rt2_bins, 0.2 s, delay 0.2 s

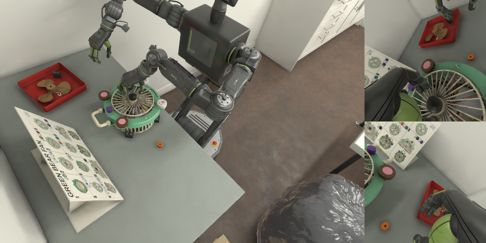R 440 -315 194, -1 0 -100, 100 0 -1, 42, tips 15 18 124, 24 75 125, 6 75 125, -10 40 66, -21 39 60. L 466 -67 180, 1 3 -100, -71 70 2, 53, tips 15 -13 124, 24 -81 125, 6 -81 125, -10 -40 66, -21 -40 59. Base. Camera 921 536 962, -50 -35 -79, -68 72 12

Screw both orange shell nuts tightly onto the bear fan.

0 128 128 128 128 128 128 144 128 128 128 128 128 128 128 128 128 128 128 128 128 128 128 128 128 128 128 128 128 102 128 136 129 126 119 129 127 144 118 128 128 128 128 128 128 128 128 128
